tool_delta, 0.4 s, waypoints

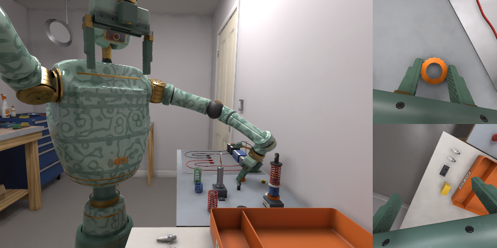R -139 -61 448, 0 100 0, 76 0 65, 110. L 266 364 926, -37 88 29, 61 0 79, 39. Base. Camera 1242, 0 13 99, 100 -3 0

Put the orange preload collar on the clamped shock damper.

R500500500 L562410398522500456490 B500500500
